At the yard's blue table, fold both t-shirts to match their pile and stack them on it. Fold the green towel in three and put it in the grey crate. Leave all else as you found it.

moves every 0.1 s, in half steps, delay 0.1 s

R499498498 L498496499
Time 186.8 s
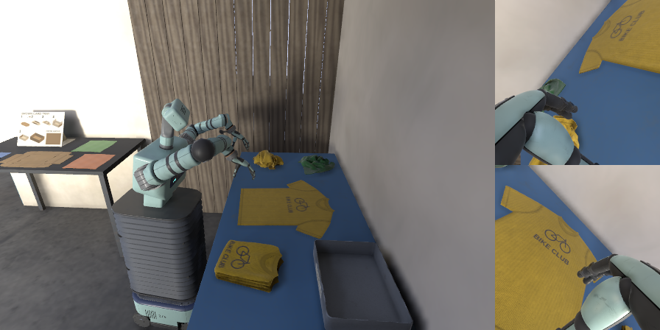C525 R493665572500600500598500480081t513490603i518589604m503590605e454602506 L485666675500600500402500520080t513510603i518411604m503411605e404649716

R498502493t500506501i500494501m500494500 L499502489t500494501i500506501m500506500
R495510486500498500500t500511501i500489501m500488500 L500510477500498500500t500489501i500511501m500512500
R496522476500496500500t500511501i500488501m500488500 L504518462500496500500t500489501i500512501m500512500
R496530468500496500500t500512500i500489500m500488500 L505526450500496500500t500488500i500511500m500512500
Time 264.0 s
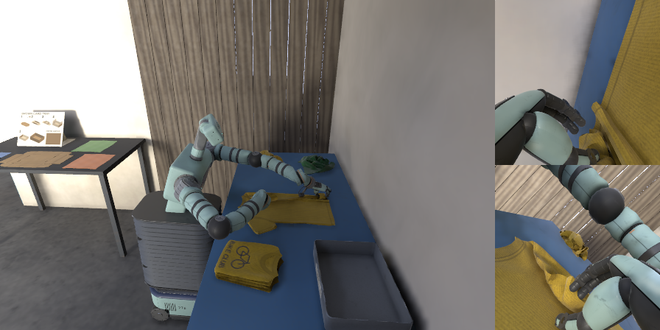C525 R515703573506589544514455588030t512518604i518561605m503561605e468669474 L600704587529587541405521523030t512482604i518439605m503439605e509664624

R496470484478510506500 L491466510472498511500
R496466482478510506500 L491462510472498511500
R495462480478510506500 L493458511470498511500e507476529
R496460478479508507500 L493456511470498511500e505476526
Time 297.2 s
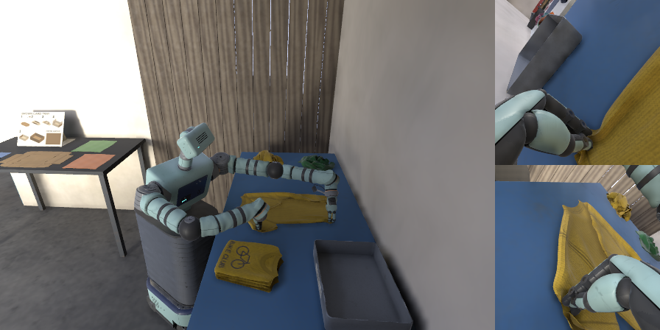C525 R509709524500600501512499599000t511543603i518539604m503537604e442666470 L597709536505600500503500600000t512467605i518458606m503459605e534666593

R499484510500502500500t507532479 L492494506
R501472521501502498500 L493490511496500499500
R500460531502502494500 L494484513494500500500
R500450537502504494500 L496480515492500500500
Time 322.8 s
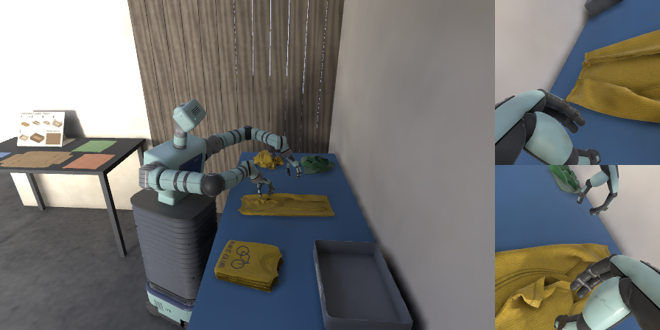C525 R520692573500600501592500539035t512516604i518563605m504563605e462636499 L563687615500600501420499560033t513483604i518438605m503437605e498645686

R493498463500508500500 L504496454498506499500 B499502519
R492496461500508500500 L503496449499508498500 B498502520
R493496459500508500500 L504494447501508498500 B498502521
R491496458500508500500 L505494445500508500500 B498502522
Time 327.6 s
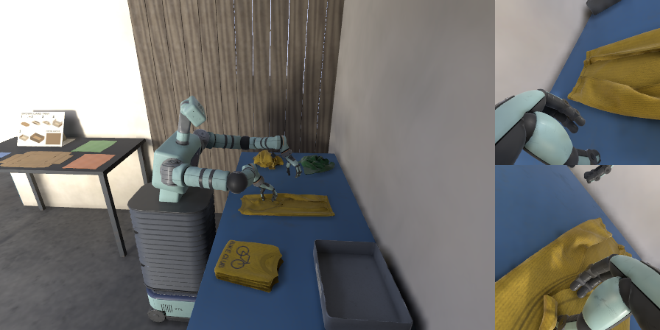C525 R525706584500600500600500501035t512516604i518563605m504563605e485641512 L563687616500600501419499559033t513483604i518438605m503437605e494660681

R509496534e510500538
R506494524
R500476516501496498500
R493458511500494500500
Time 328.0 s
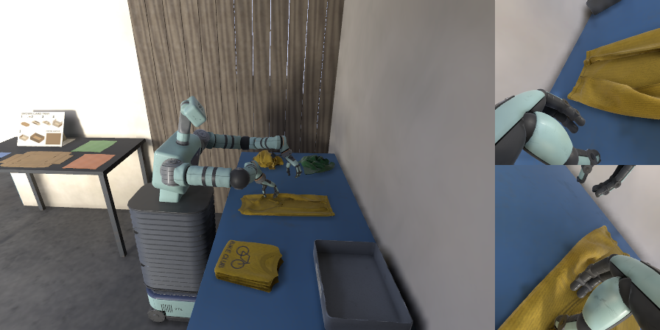C525 R528705592500600500600500501035t512516604i518563605m504563605e487640520 L563687616500600501419499559033t513483604i518438605m503437605e494660681

R491456504500494500500
R491464502500494500500
R494478500
hold
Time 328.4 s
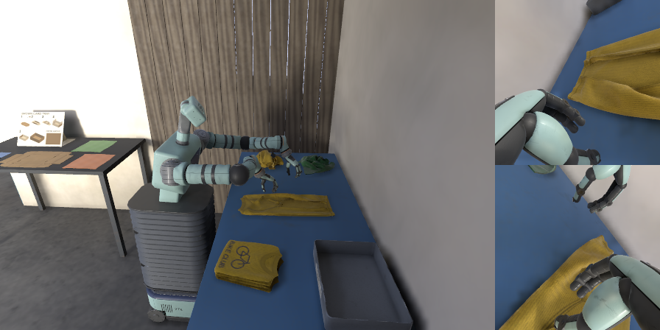C525 R526697593500600500600500506035t512516604i518563605m504563605e487636520 L562687616500600501419500559033t513483604i518438605m503437605e494660681

hold
hold
R481494478500498500500 L483496502
R463492455501494498500 L468498504500498500500
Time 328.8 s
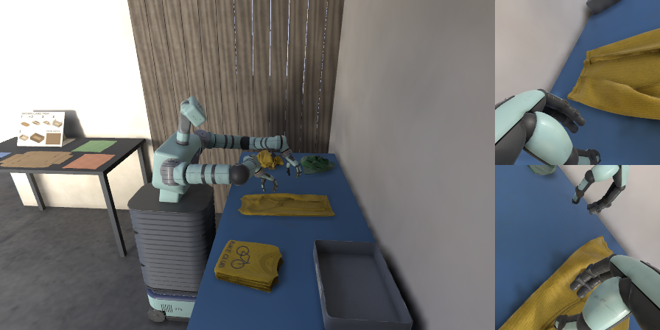C525 R526697592500600500600500506035t512516604i518563605m504563605e487635520 L562687616500600501419500559033t513483604i518438605m503437605e494660681

R449490436501492498500 L455500506500496500500
R439488425500490500500 L444500508500494500500
R438490425499488502500 L440502508500494500500
R442492430499488502500 L440504508500496500500
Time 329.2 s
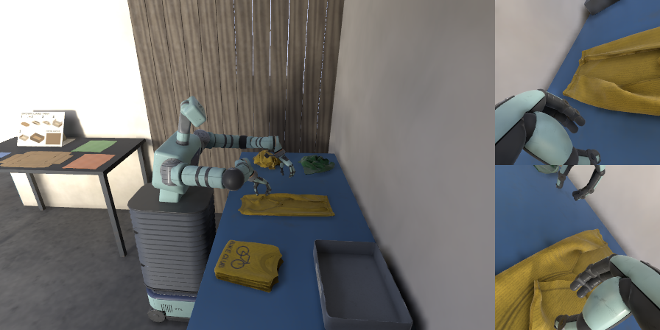C525 R514695578501600500599499513035t512516604i518563605m504563605e482633505 L552688618501600500417500556033t513483604i518438605m503437605e490661688

R451494443499488502500 L442506509499496502500
R461496454498488501500 L440506508499496502500
R468496466498490501500 L439506504499494502500
R475498477500494500500 L438508500
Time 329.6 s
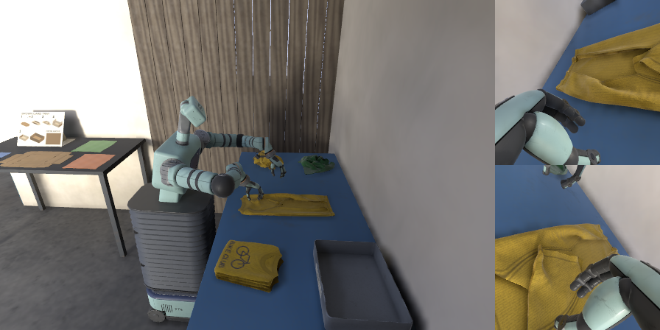C525 R505695567500600500598500522035t512516604i518563605m504563605e473632490 L539690620500600500415500553033t513483604i518438605m503437605e485661696

R478500482500496500500 L438508491500496500500
R479502484499496502500 L435510480500496500500
R481502486499496502500 L434512469499496502500
R483504487500496500500 L432514459499496502500
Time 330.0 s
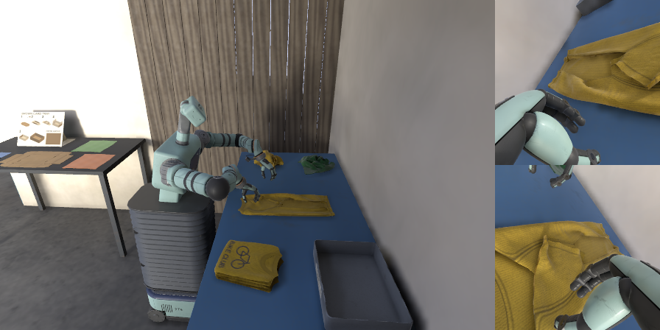C525 R500695563500600500597500525035t512516604i518563605m504563605e468632485 L525692617501600500413501550033t513483604i518438605m503437605e483662699

R486508490 L428514451500496500500
R488508491500498500500 L428516445500496500500
R489508493500496500500 L426518438499496502500
R491510495500496500500 L428516437500496500500e527528431
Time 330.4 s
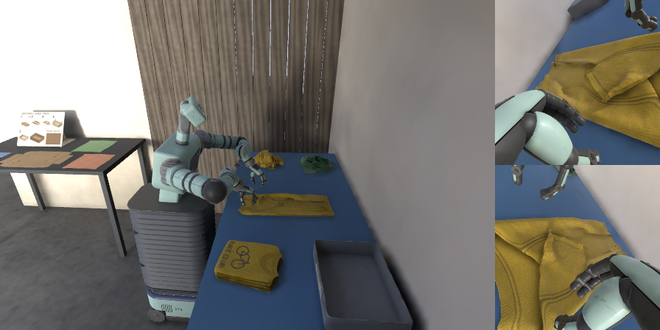C525 R497697561500600500596500528035t512516604i518563605m504563605e466633482 L510697606501600500412501547033t513483604i518438605m503437605e486665693

R495508496 L441512449
R496506499500498500500 L458508464499498502500
L478504482
L493500496
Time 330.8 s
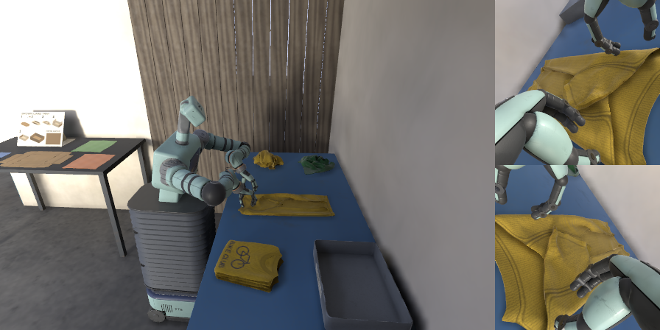C525 R496700560500600500596500530035t512516604i518563605m504563605e465635481 L498700596500600500411500545033t513483604i518438605m503437605e491670680

L498498501500500500500
hold
hold
hold
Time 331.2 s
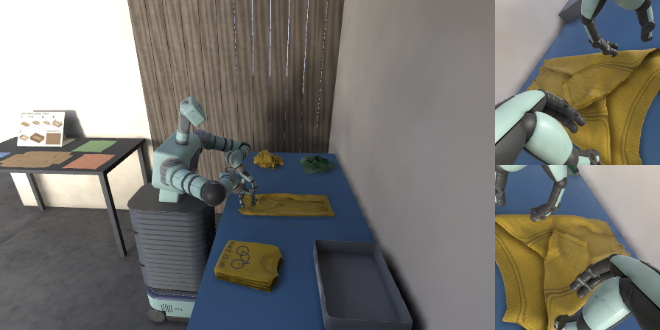C525 R497700560500600500596500530035t512516604i518563605m504563605e465635481 L498700596500600500411500545033t513483604i518438605m503437605e491670679

R499498502 L499496502
R499498504 L499498504
hold
hold
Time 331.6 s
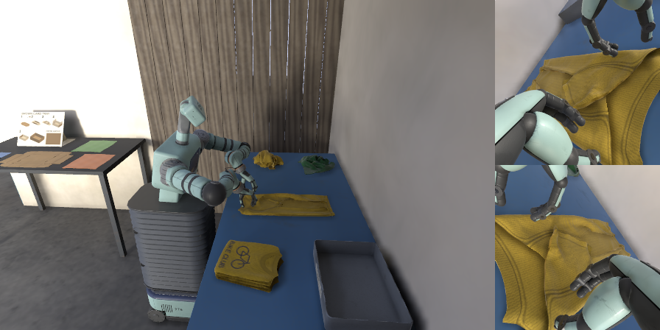C525 R497700560500600500596500530035t512516604i518563605m504563605e465635482 L498700596500600500411500545033t513483604i518438605m503437605e491670679

hold
R498508501 L498508499
R496518501 L498520499
R496526501 L498526501
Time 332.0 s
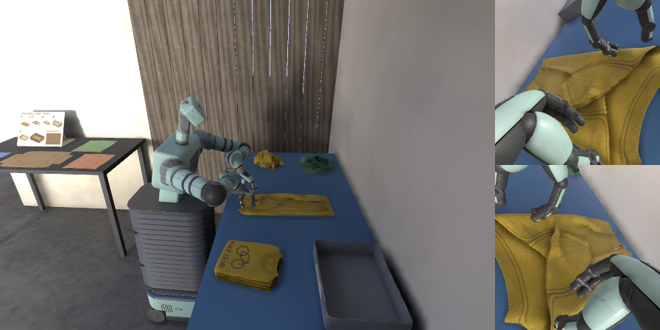C525 R496701560500600500596500530035t512516604i518563605m504563605e466636482 L498702596500600500411500545033t513483604i518438605m503437605e491671679

R494530500e505520504 L498528501
R496524501 L498524499
R498516501 L498516499
R498512501 L498512501
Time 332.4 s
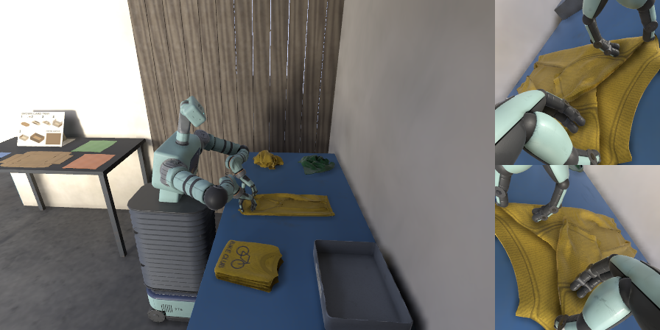C525 R496708560500600500596500530035t512516604i518563605m504563605e466640482 L498708596500600500411500545033t513483604i518438605m503437605e488675680

R498508501 L498508501
L498504501
R498502499
Lt500501500
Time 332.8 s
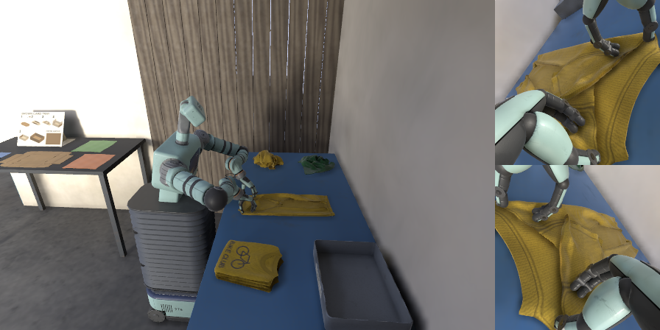C525 R496709560500600500596500529035t512516604i518563605m504563605e467642482 L498709596501600500411501545033t513483604i518438605m503437605e487677680

hold
hold
R499502502t500506500i500495500m500496500 L500502500t500496500i500505500m500505500
R501502502 L502502499
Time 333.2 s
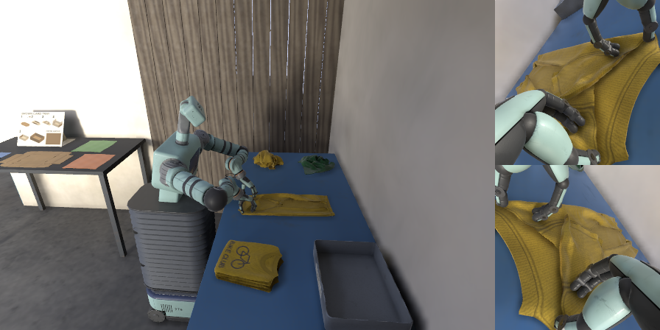C525 R496709560501600500596499530034t512516604i518563605m504563605e466642482 L498709596501600500411501545033t513483604i518438605m503437605e487677681

R504502501i500495500m500496500 L502502499
R502502501t500504500i500495500m500496500 L502502499t500496500i500505500m500505500
R501502502t500504500i500495500m500496501 Lt500496500i500505500
R501502502t500504500i500495500m500496501 L502502499t500496500i500505500m500504500
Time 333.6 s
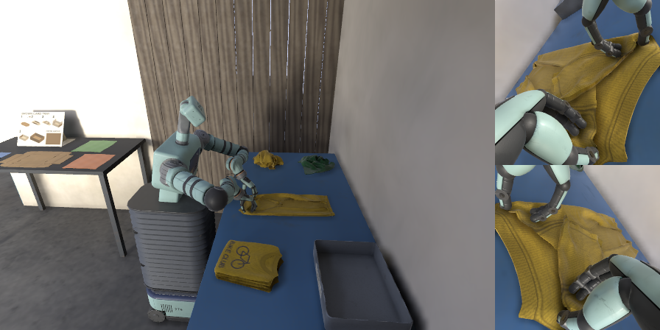C525 R497709561501600500596499530023t513522604i518558605m504558605e467642483 L499709596501600500411501545024t513480604i518443605m503443605e488677680

R502502501t500504500i500494500m500496500 L502502499t500496500i500505500m500504500
R502502501t500504500i500494500m500495500 L502502499t500495500i500505500m500504500
R501502502t500504500i500494500m500495500 L502502499i500505500m500504501
R501502502t500504500i500494500m500496500 L502502499t500495500i500506500m500504501
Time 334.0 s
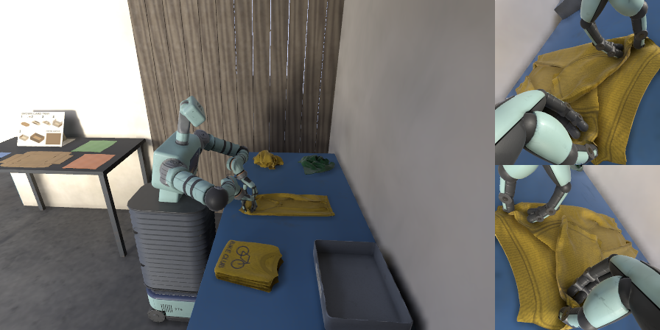C525 R498709561501600500596499529014t513526605i518553606m504553605e467642483 L500709595500600500411501545017t513477605i518448605m503447605e488676680

Rt500505500i500493500m500495500 Lt500494500i500506500m500505500
R500502500t500505500i500493499m500495500 L501504498t500494500i500506500m500505500
Rt500505500i500492499 L500504500t500493500i500507500m500506500
Rt500505500i500492499m500495500 Lt500492499i500507499m500505500
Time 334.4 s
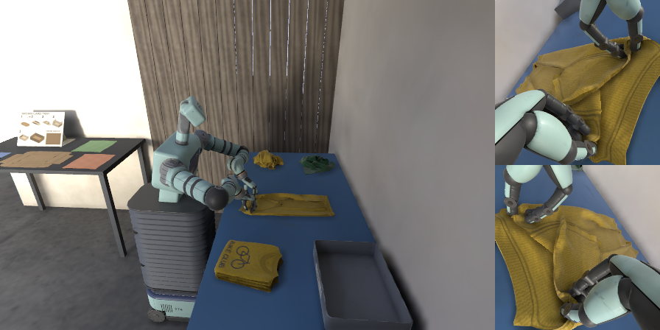C525 R499709561501600500596499530005t513530605i518548606m504548605e467642483 L501709595501600500411501545010t513474605i518453606m503451605e488676679

Rt499506499i500495499m500495500 Lt500491499i500507498m500506500
Rt499508499i500499499m500495500 Lt500496499i500507498m500506500
Rt500510497i499493498m500497499 Lt500488496i499505498m500504498
Rt502525490i498483493m500493496 Lt502474489i498514493m501508495
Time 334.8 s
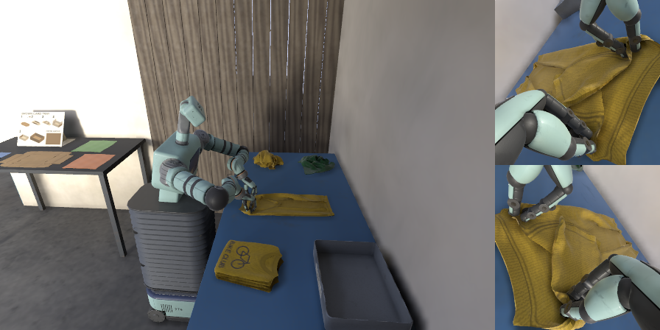C525 R499709561500600500596499530002t513530606i518544606m503545606e468642483 L501709595500600500411501545001t513472606i518459605m503456606e488676679

Rt504537480i497475486m501488493 Lt504462480i497521488m501512493
Rt505540476i496472483m501486492 Lt506461478i497524486m501511494
Ri496473484 Lt506469481
R502496501 L502494501
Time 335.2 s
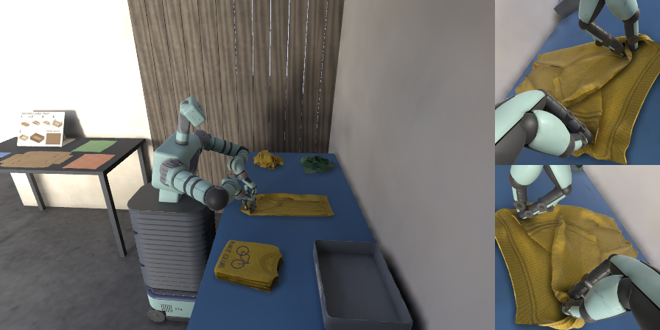C525 R499709561500600500596500530000t513532605i518543606m504545605e468642483 L501709595500600500411500545000t511462603i517463603m505460603e488676679

R506486502 L506484500
R510472501 L511472499t507469480m500509495
R515460500 L515460500
R517456498 L516454500
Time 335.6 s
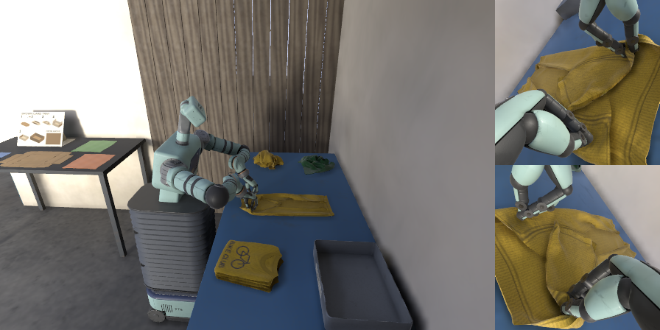C525 R501705561500600500596500530000t513532605i519543606m503545605e468640483 L503705595500600500411500545000t511461603i517464603m504460603e489674679

R517454498 L517454498m500509495
R517454498 L517456498
R518456501 L517456498t505477487i498512493m500506497
R516462500 L515462500t505477488
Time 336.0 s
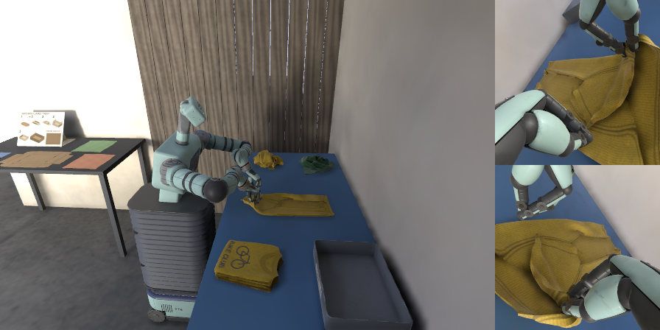C525 R505696561500600500596500530000t513532605i519543606m503545605e467633483 L507696594500600500411500545000t511461603i517464603m504460603e493667678

R511472499 L510472501
R504482499 L504482499t504479489i498511494m500506498
Lt503481489i499511494m499506497
Lt501488494i500506497m498503499
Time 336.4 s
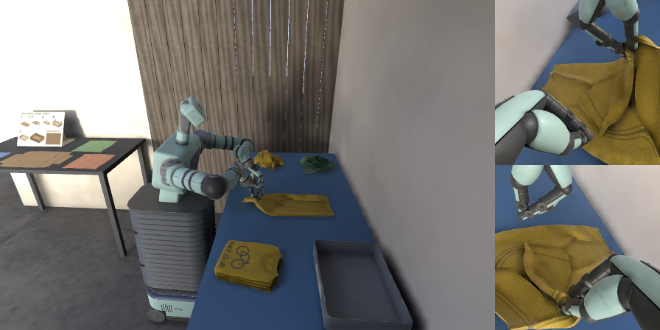C525 R507691561500600500596500530000t513532605i519543606m503545605e466629483 L510691594500600500411500545000t512460603i518462604m505460604e494663678

Lt500497498i501501500m498500501
Lt500503500i502497502m499497502
Lt499504500i500495501
Li500498501
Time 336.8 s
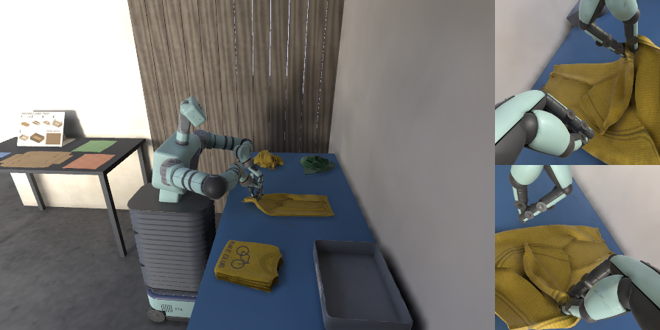C525 R508691561500600500596500530000t513532605i519543606m503545605e466629483 L510691594500600500411500545000t511461602i520460605m503459605e494663678

Lt499501500
R496502501 L496500501500498500500t500503500i501496501m499497500
R489510503 L491504502500496500500t500513502i502489503m499489502
R481520503 L487510503500494500500t500524502i501478503m499478502
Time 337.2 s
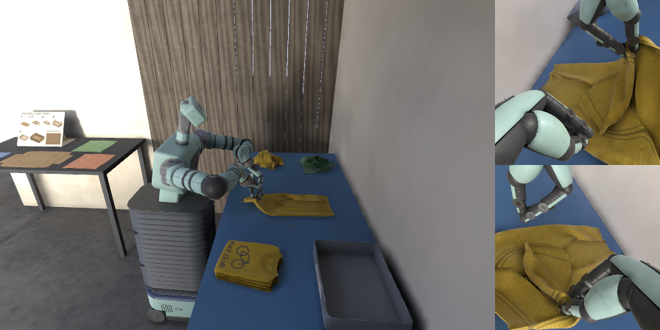C525 R507692561500600500596500530000t513532605i519543606m503545605e466629483 L509691594500600500410500544000t510463602i520459605m502456606e494663678

R475528501e502516499 L483514502500490500500t500524501i501478501m500481500
R473534501e504520501 L479516501500488500500t501517500i498483499m501486498
R472536503 L477516502500490500500i499488498m501493498
R472536503 L479516502500490500500t501503500i498494498m501496499
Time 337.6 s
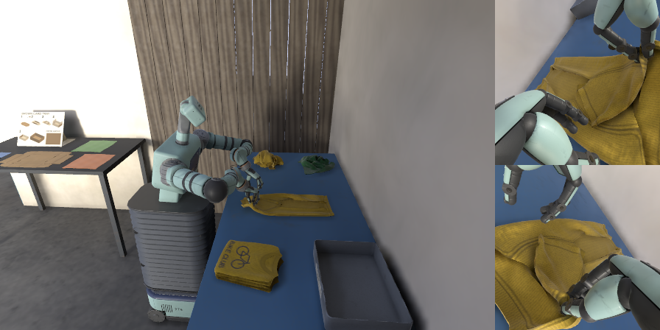C525 R502699561500600500596500530000t513532605i519543606m503545605e467633483 L506695595500600500407500538038t511487604i521436607m502435606e494664677

R472536503 L479516502500488500500i498498499
R474530503 L481514501500490500500m501500500
R481520501 L485510500500492500500t501500501
R487512501 L489506501t501499501i499501500
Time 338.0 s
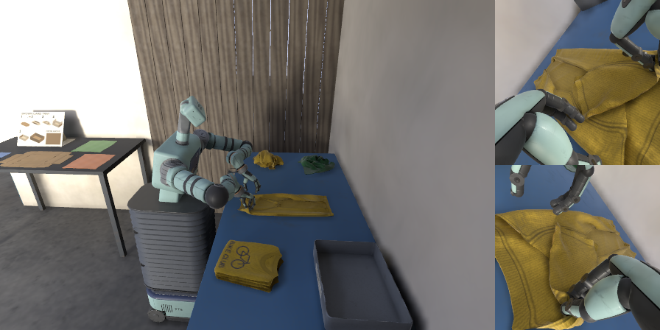C525 R497706561500600500596500530000t513532605i519543606m503545605e467639483 L502699595500600500405500530044t511489604i518432606m503433606e494666675

hold
Lt501499500i499501499
hold
hold
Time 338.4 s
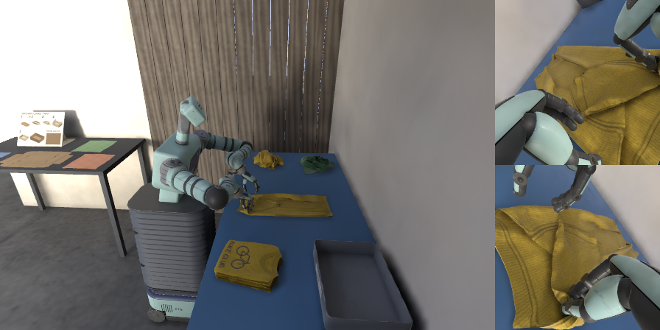C525 R496708561500600500596500530000t513532605i519543606m503545605e467641483 L501700595500600500404500529042t512488605i518434606m503433606e494666674

R495498503t504535480i496477487m501489494 L496496501
R493498502t501515492i499496497m500502498 L493498502500498500500
R491498502t499489499i499515500m499513499 L493498504
R489498501t499480499i500521500m498517500 L491496504
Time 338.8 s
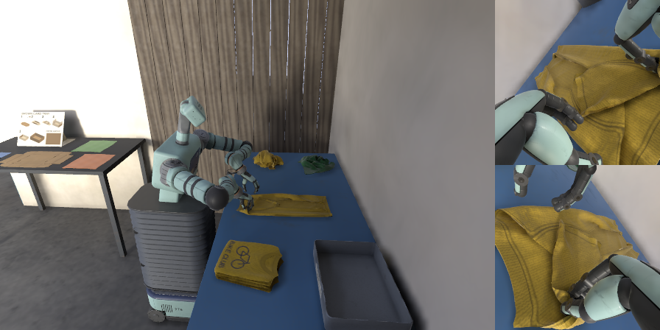C525 R495708562500600500596500530000t514533605i519544606m505547605e467641483 L500700595500600500404500528042t513488604i517434605m503433606e494666674

R491498502t499475500i499522499m499518500 L491496504500498500500
R493498502t500483500m500513500 L493498504
R494498500t500494500i500506499m500507500 L493498502
L493498502500498500500
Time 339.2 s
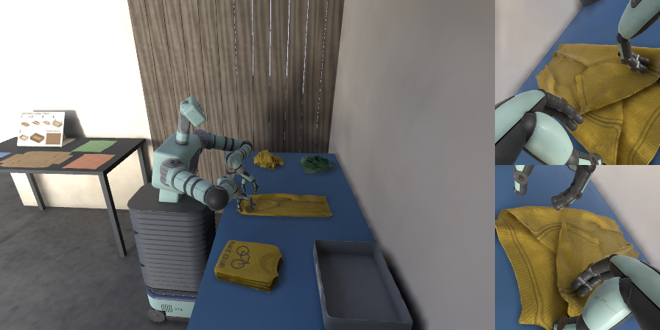C525 R494708562500600500596500530042t513511604i518566605m503566605e467642483 L499700596500600500404500527042t513488604i517434605m503433606e494666675

Rm500500501
R498498501 L496496501500498500500
R498496499500506500500 L496496501
R499490498500512500500
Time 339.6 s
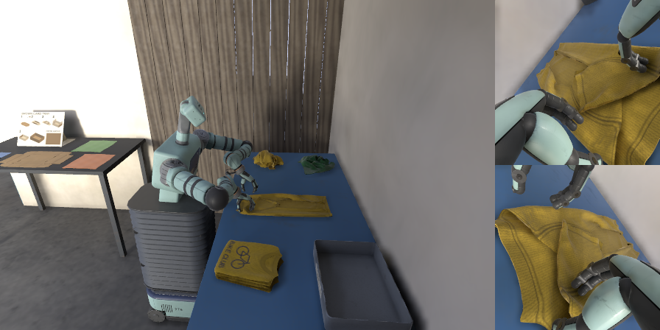C525 R493708562500600500596500529043t513512604i518567605m503567605e467642483 L498700596500600500403500526042t513488604i517434605m503433606e495665674

R505474497500520500500
R509460496500524500500
R509462496500520500500
R507470498498516499500
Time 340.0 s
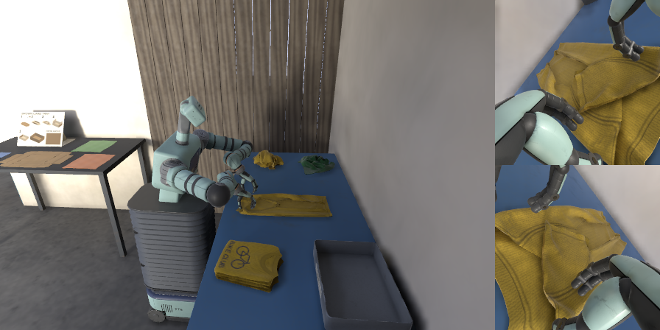C525 R495703561500600501599500516042t513512604i518567605m503567606e469639485 L498700596500600500403500526042t513488604i517434605m503433606e495665674

R502482499
hold
hold
hold
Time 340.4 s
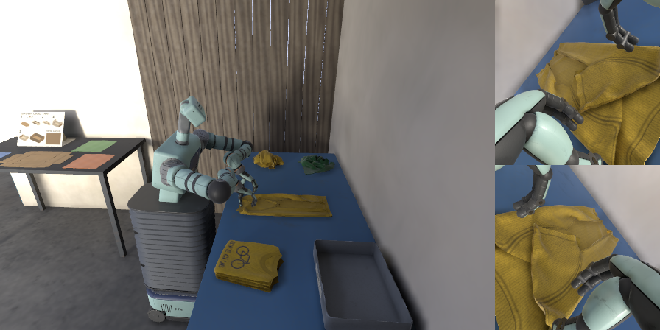C525 R496700560500600500600500509042t513512604i518567605m503567606e470636486 L498700596500600500403500526042t513488604i517434605m503433606e495665674

R501508498501502498500 L501508502501498498500
R503520497501504496500 L507518504501494496500
R504528495502506494500 L511526505499494496500
R504530495502506494500e503524505 L511528505499494496500
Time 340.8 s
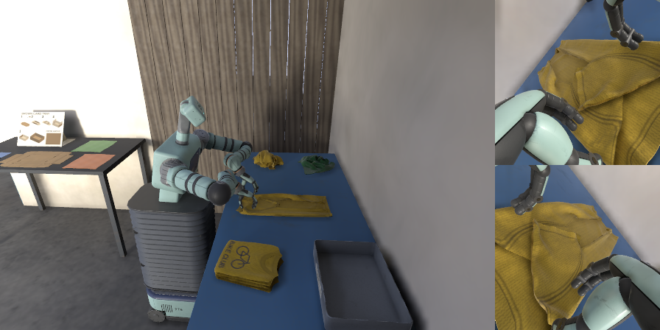C525 R497703560502600500600498507042t513512604i518567605m503567606e470638486 L500703597502600500403502524042t513488604i517434605m503433606e494667674

R501524498499504496500 L505524504499494496500
R500516500499504498500 L500518500499496496500
R498514499501502498500 L498512499
R498510499 L498508501
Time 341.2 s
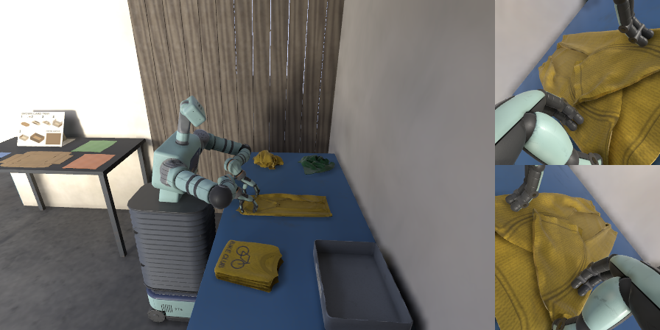C525 R497708559504600500600496504042t513512604i518567605m503567606e471642487 L501708597504600499402504520042t513488604i517434605m503433606e492672675

R498504499 L498504501
hold
R500506500 L500504500m500501499
hold
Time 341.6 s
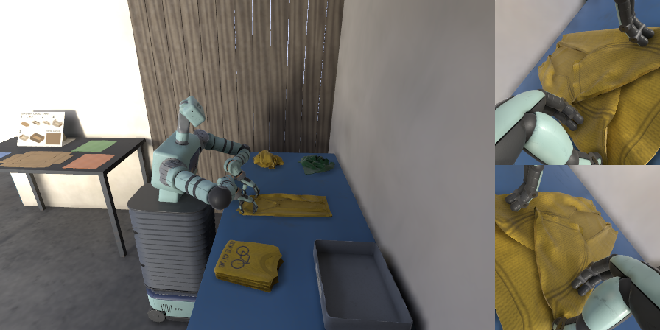C525 R497709559504600501600496504042t513512604i518567605m503567606e470643487 L501709597505600499402505520041t513487604i517433605m503433606e491672675

Rm500500499 Lt500501500
Lt500502501i501500500
Rt500502501i500498501m500497500 Lt500498500i501502500m500502500
R498504499t500504500i500496500m500496500 L498502501t500496500i500505500m500504500
